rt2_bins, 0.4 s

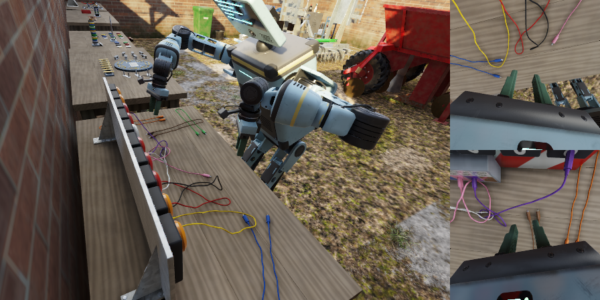R 545 -201 151, 28 7 -96, 28 -96 1, 32. L 386 322 229, 8 -4 -100, -43 -90 0, 32. Base. Camera 785 871 686, -43 -70 -57, -88 47 9

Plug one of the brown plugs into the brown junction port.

0 128 128 128 128 128 128 255 128 128 128 128 128 128 180 128 128 128
